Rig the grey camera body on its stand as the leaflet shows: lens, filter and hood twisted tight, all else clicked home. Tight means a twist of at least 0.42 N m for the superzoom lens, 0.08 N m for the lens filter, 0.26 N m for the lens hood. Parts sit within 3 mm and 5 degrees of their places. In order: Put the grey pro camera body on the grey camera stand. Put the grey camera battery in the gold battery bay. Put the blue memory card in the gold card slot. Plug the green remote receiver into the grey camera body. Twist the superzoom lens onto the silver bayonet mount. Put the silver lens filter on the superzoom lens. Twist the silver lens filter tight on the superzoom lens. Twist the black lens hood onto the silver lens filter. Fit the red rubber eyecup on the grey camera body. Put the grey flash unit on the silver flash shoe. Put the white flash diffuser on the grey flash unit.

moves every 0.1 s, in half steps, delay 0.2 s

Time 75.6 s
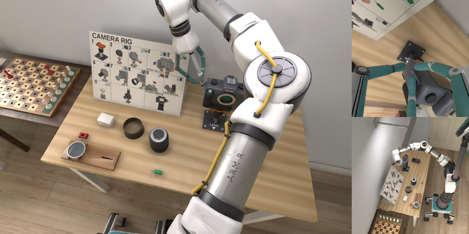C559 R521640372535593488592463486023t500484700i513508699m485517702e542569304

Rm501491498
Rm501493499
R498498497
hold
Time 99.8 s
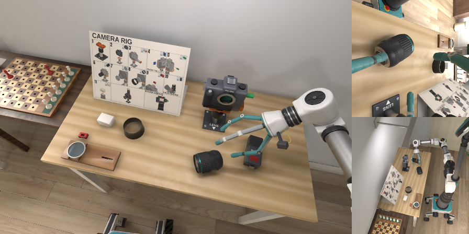C559 R547660318426567492444446562100t500444699i549528699m451529700e594603234

hold
hold
B494503498
B484509495
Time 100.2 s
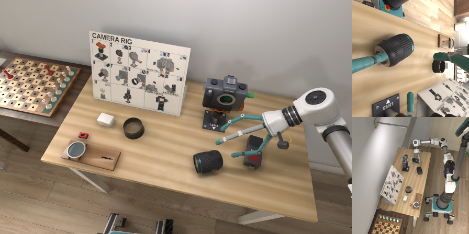C559 R547660318426567492444445562100t500444699i549528699m451529700e594603234

B472516493
B463522490
B454527487
B448531485
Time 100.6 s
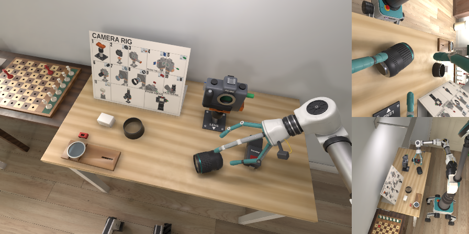C559 R542660304426567494446445564100t500444699i549528699m451529700e587602221

B445532484
B445532484
B446531485
B450528486
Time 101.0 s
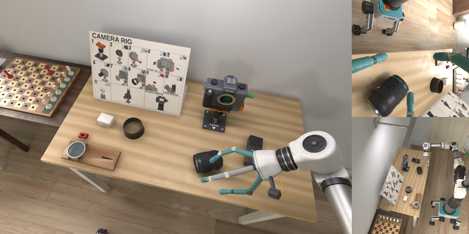C559 R530660281426567497448445566100t500444699i549528699m451529700e571602194

B457524487
B467519490
B477513493
B488506497
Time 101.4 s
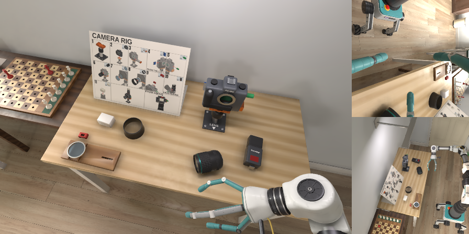C559 R519660259426567500451445568100t500444699i549528699m451529700e558603172

hold
hold
hold
hold
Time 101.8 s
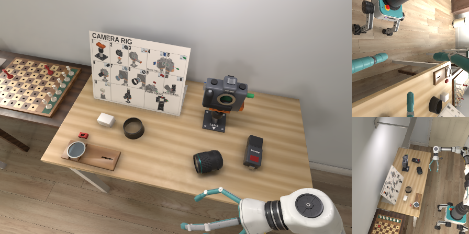C559 R519660258426567500451445568100t500444699i549528699m451529700e556603169

hold
hold
hold
hold
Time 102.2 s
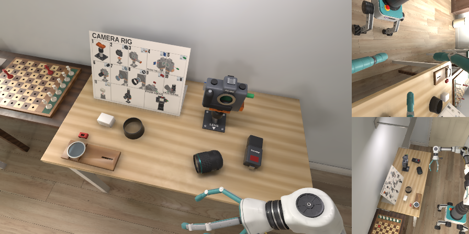C559 R519660257426567500451445568100t500444699i549528699m451529700e556603169

hold
R492472513512494478500
R484446527525488455500
R479430538533482437500
R479436538534480432500
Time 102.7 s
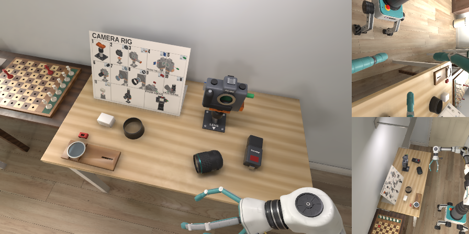C559 R518657260433574502443447563100t500444699i549528699m451529700e556601169

R481448537531478431500
R481458537527478429500
R481468537523476430500
R479476540519474427500
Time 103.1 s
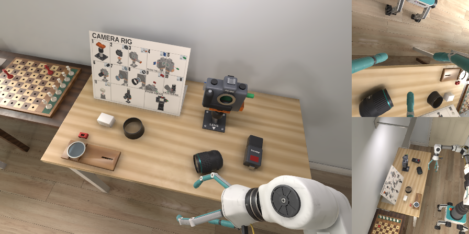C559 R518649267467594512418466546100t500444699i549528699m451529700e556596172

R478488543514474428500e490456572
R478498546512474427500e481452583
R479508548509476427500e475452596
R479520548503476426500e464454613
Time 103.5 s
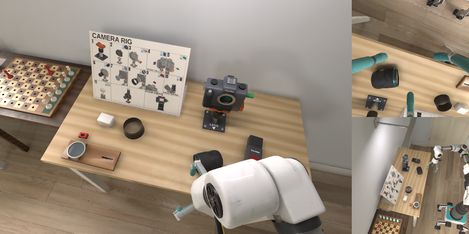C559 R517647274502598518405496532100t500444699i549528699m451529700e554589184

R479530552501476425500e452454626
R478540553496476426500e441464638
R479552555493478425500
R478564558491482425500
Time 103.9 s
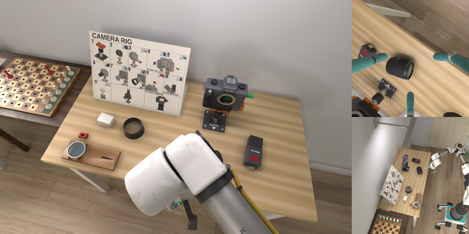C559 R517651283541588522409538518100t500444699i549528699m451529700e546580206

R481578561488484424500
R480590564485488423500e370538666
R483610564482490426500e356572659
R486622562482492430500e350598639
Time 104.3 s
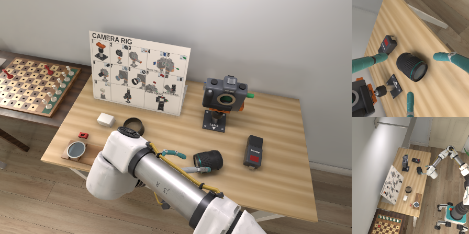C559 R516661294573564523434575505100t500444699i549528699m451529700e528582234

R501606548486494447500
R517572532492496467500
R521536513
hold
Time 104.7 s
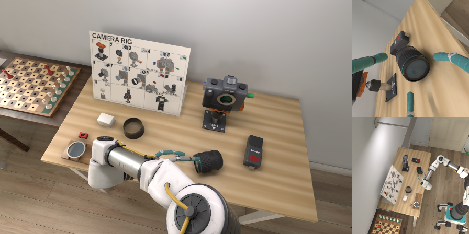C559 R516679304592534521467594494100t500444699i549528699m451529700e507596253

hold
hold
hold
R526506507
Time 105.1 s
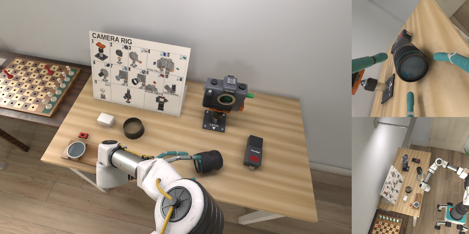C559 R519682305593531522470595493100t500444699i549528699m451529700e507598254

R552516513498500501500
R560520515
R547514509
R525506505
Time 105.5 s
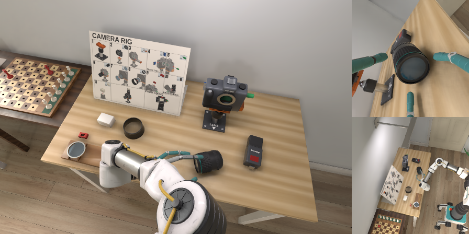C559 R526684307593531521469595493100t500444699i549528699m451529700e510599252

hold
hold
hold
Rt500503500i497498500m502499500
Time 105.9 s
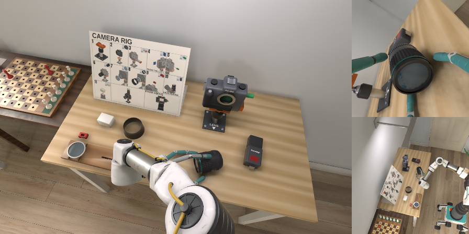C559 R529685308592532522469595492100t500444699i549528699m451529700e512599251

Rt500508500i493496500m507496500
Rt500512500i489494500m510494500
Rt500512500i490494500m510494500
Rt500512500i490494500m510494500
Rt500499500i491494500m510494500
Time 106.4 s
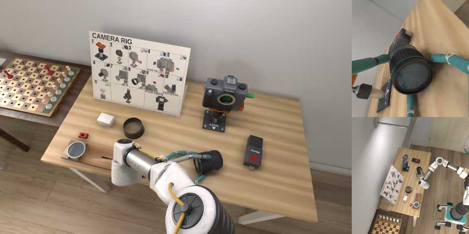C559 R529685308592532522469595492081t500454700i540523699m459524700e512599251

Rt500515497i482489496m518490496
Rt500532492i463479488m536479488
R499494498t500546486i449472479m551472479
R498476497501500502500t500543487m550471479
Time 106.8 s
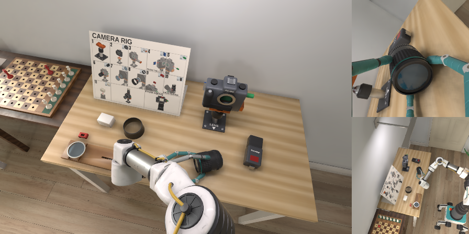C559 R529685308592532522469595492072t500456699i536520699m464521700e512599251

R496460498t500541488i449471479m550470479
R496452498t500539490i449469479m551467479
R497456499t500537490i450466478m551467479
R497470499
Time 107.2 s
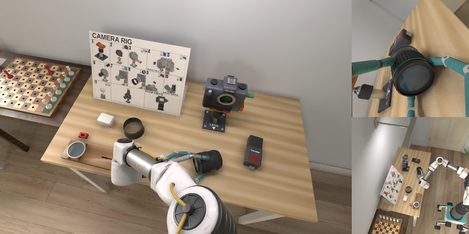C559 R529682308592532522468595492070t500461697i535523699m464523699e513596250

hold
hold
R496494498501500497500
hold
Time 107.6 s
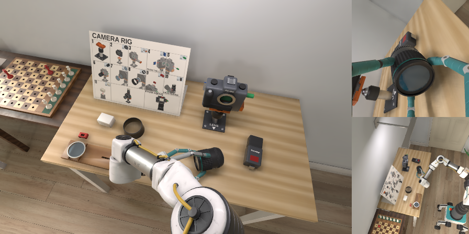C559 R529678308592533522468595493070t500460697i535522699m464523700e514594249

R497488502500498500500
R503448522493486514500i449468478m552467478
R509404547485470532500e569406430
R520372559481454539500t500537491m551467479e597388392
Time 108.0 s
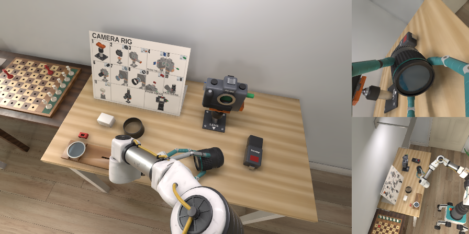C559 R529677308592533522468594492070t500460697i535522699m464523700e515592248

R523368557483444540500e605404370
R529380550489438531500e604436356
R532390541498434523500e599466350
R533410528508430512500e594498349
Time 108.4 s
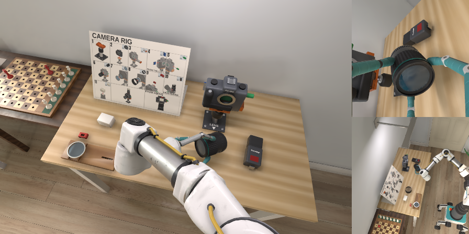C559 R532660319573555539453583471070t500460698i535522699m463523700e532574228

R535428520517430503500e587522346
R534448508526432495500m552468478e581558348
R534464497534436487500e574590348
R536484486543444481500
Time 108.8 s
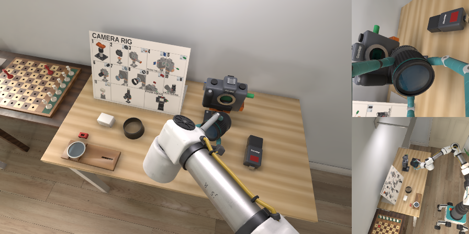C559 R537645327544556570464582457070t500460698i535522699m463522700e547576201

R537496480548452478500
R529504493537466480500e522576418
R518504512524480486500
R509502521
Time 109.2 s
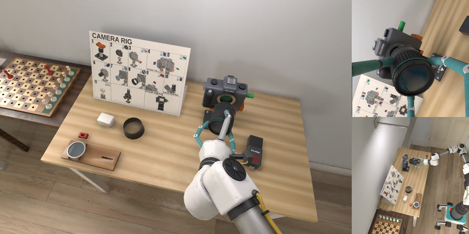C559 R542642326526535590483593468070t500460698i535522699m464523699e555592180

R502498513
hold
hold
hold
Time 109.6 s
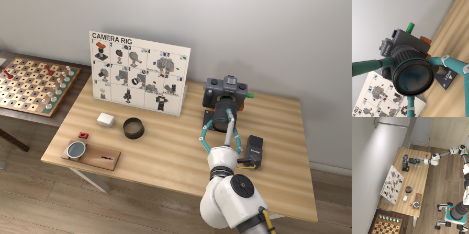C559 R544642329522528593489596474070t500460698i535522699m464523699e555594180

R500496500496494501500
R504490502494488502500
R504486507494490502500e499498496
R503488508e499502503
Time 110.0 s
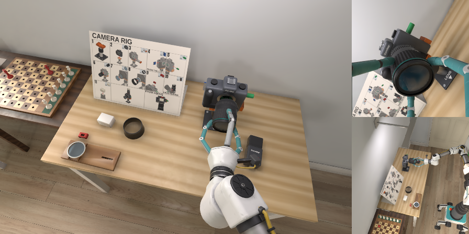C559 R544643329521530593489595472070t500460698i535522699m464523699e555593179

R499492506e499506506
hold
hold
hold
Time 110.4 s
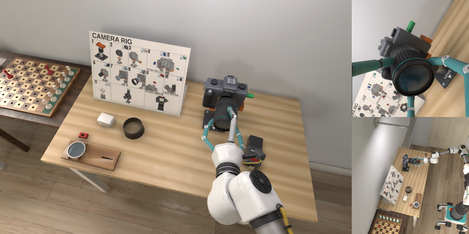C559 R545642331517532593489595469070t500460698i535522699m464523699e555594180

hold
R496494498
hold
Rt500537491m553469478
R494492499
hold
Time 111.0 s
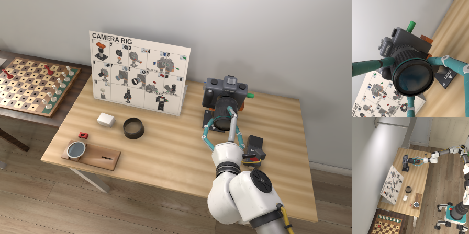C559 R545642331517532593489595469070t500460698i535522699m464523699e555594180

hold
hold
hold
R499494506
R500494514
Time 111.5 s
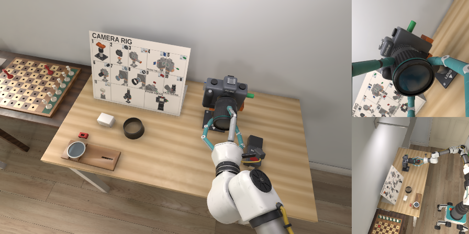C559 R544642331517532593489595469070t500460698i535522699m464523699e555594180

R499494517
R502494513
hold
Rt500536491i450468478m551468478
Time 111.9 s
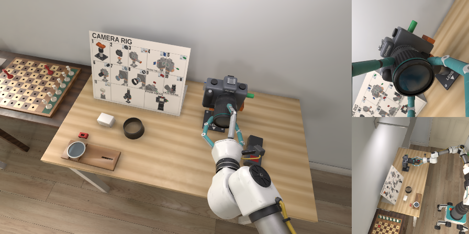C559 R545642334517532593489595470070t500461698i535523699m464524700e555593183

R498494501502500499500
hold
Rt500535492i448467477m551467478
hold
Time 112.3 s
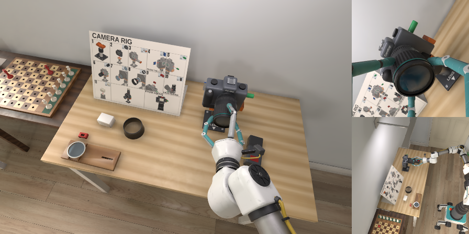C559 R545642334517531594489595470070t500461698i535523699m464524699e555593183

R500494500501500504500
R502494499503500519500i449468478
R504494499508500538500
R504496499511500553500
R506496498513500559500i448467477
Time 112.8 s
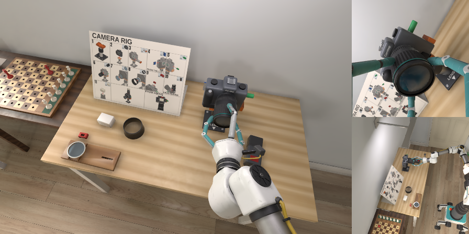C559 R545642334514531594480594472070t500461698i535523699m464524699e555594181

R504498499512500562500
R504498499512500562500
R504500499512500562500i449468478
R504500499514500560500
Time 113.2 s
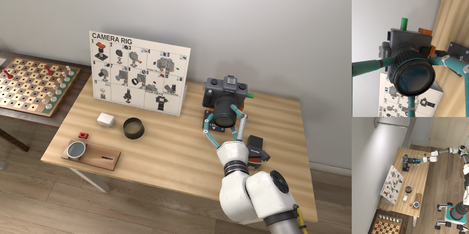C559 R545642334504527596449583478070t500461698i535523699m464524699e555597179

R504500499514500560500
R503502501514500560500
R503502501512500562500
R502504499513500559500i447470477m550464477
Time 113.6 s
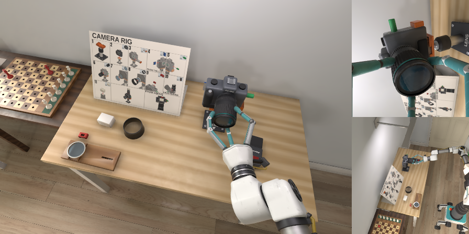C559 R545643334495519598423562484070t500461698i536522699m465525699e555599178

R502502499510500551500
R502502499508500538500
R500500500506500523500i446472478m548463478
R500500500503500512500
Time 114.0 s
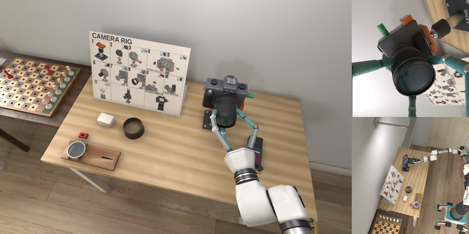C559 R545643334491512599409539487070t500461698i537521699m466525699e555600179

hold
Ri444475478m546461478
hold
R500502500499500503500t500527495i456480486m538472486
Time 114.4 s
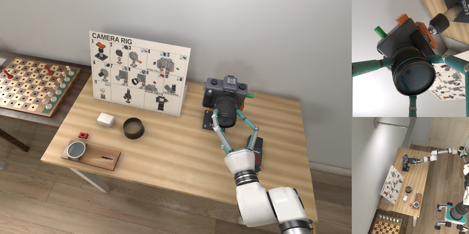C559 R545643334490510599407535487070t500461698i538521699m467525699e555600179

R499500496499500498500t500509499i485493498m513489498
R499500491497500492500t500499500i501500500m499500500
R499500491499500491500t500499500i501500500m499501500
Rt500498500i501500500m499501500
Rt500498500i501500500m499501500
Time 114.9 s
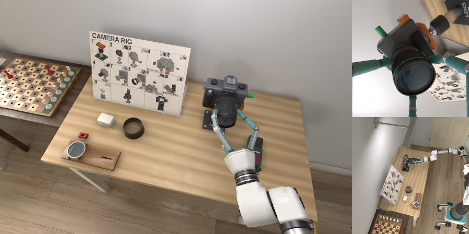C559 R545643334491512599409539487075t500459698i540523699m464527700e555600178

R496500491t500494500i504502500m496501499
R498496468t500488501i509505501m490502500
R501492444t500488501i508505500m487502499
R501490437m492501500
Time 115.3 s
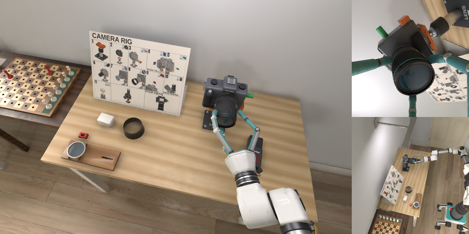C559 R546643332491512599409539487086t500452698i544525699m459528699e556600177

R500490450m498499500
R497494473i500501500
R497496488t500499500
hold
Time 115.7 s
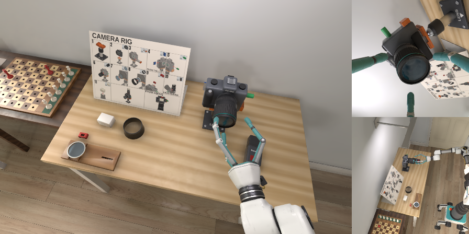C559 R547642323491512599409539487099t500444699i549528699m451528699e556601167

hold
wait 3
R496498501
R496500501
hold
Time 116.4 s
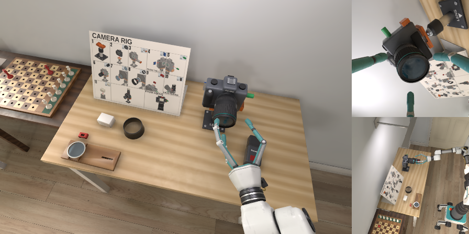C559 R547642322491512599409539487100t500444699i549528699m452528699e556601167

hold
hold
R470474498495502496500t500503500i497498500m502498500
R441454498493504493500t500506500i495497500m504497500
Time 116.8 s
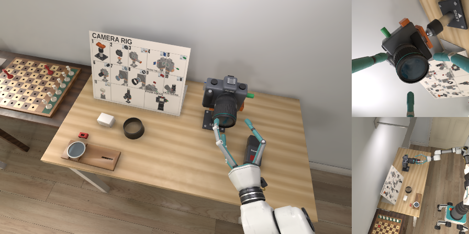C559 R546642323491512599409539487100t500444699i549528699m452528699e556601167

R414434497491504489500m504497500
R390436497486506486500i496498500m504498500
R366434498482506481500t500514499i483490498m517490498
R347438498477506477500t500503500i496498500m504498500
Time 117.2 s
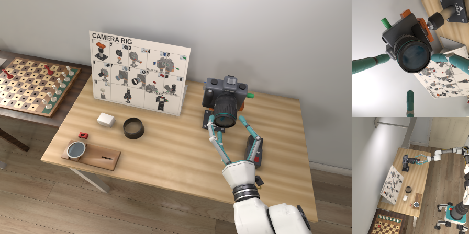C559 R535634322494518598411543486089t500449699i544525699m456525699e556601165

R339446497472504476500t500498501i503502501m497502501
R338462495467504476500t500493501
R336474496463502477500m496502500
R336486496460500479500
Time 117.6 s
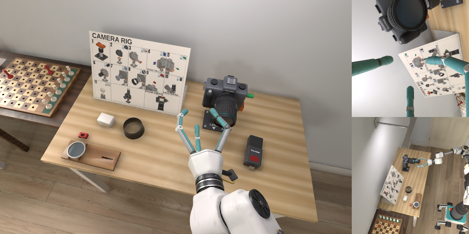C559 R513626323499531595416551482082t500452700i540524699m459523700e555595178

R336496499457496478500
R337506498453494481500e429424660
R339516499452492482500e411426658
R341526500448492484500e394434652
